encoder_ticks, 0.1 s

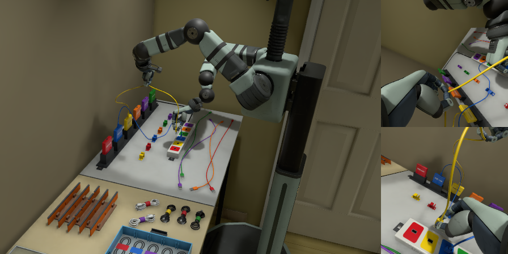R joints 88 16 70 119 51 53 5, 414 55 110, 0 41 -91, 100 4 2, 0, tips 13 31 104, 14 47 106, 6 37 55, -8 36 48. L joints 132 -1 -4 78 -50 -33 -49, 562 71 286, 7 1 -100, -13 99 0, 0, tips 15 -33 91, 16 -44 92, 6 -38 53, -8 -36 47. Torso joints 770. Base. Camera -150 1527 945, 28 -84 -46, -93 -37 10
3047,2227,2842,3400,2627,2648,2102,0,13,31,104,14,47,106,6,37,55,-8,36,48,3553,2032,2008,2932,1483,1672,1491,0,15,-33,91,16,-44,92,6,-38,53,-8,-36,47,770,0,0,2048

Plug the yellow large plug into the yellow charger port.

3021,2245,2790,3384,2503,2664,1993,0,14,37,102,15,40,103,6,37,55,-8,36,48,3503,2036,2022,2903,1485,1659,1504,0,16,-40,87,17,-37,88,6,-37,53,-8,-35,48,770,0,0,2048
